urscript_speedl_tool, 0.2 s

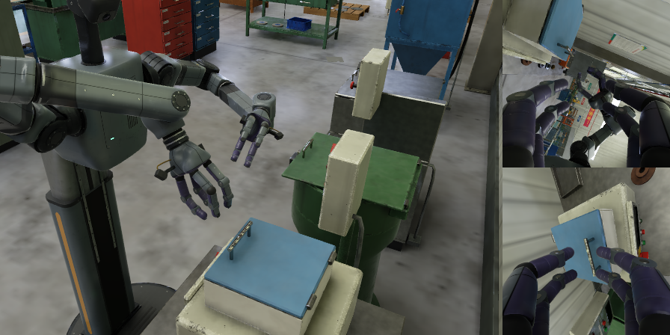R -73 656 837, 49 81 -33, -59 59 55, 36, tips 22 -29 176, 22 26 175, -22 26 175, -22 -26 175. L 3 630 1079, -22 11 -97, 31 -93 -18, 62, tips 22 41 176, 22 -40 176, -22 -40 176, -22 40 176. Camera 1102, 2 54 84, 100 -3 0

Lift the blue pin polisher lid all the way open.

speedl(in_tool([-0.063, 0.038, 0.115, 0.22, -0.19, -0.54]), a=5) # right
rq_move(186) # right
set_thumb([0.000, 0.000, 0.000]) # right
set_index([0.000, 0.000, 0.000]) # right
set_middle([0.000, 0.000, 0.000]) # right
set_ring([0.000, 0.000, 0.000]) # right
speedl(in_tool([0.131, -0.104, 0.062, -0.66, -0.10, -0.27]), a=5) # left
rq_move(151) # left
set_thumb([0.000, 0.000, 0.000]) # left
set_index([0.000, 0.000, 0.000]) # left
set_middle([0.000, 0.000, 0.000]) # left
set_ring([0.000, 0.000, 0.000]) # left
